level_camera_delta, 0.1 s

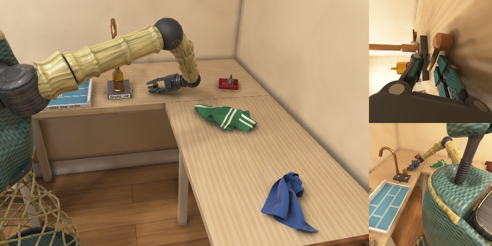R -154 711 1554, -91 31 26, 24 93 -26, 29. Base. Camera 1604, 1 52 86, 100 -3 0

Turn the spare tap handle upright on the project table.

R503500499500500500501 B500500500
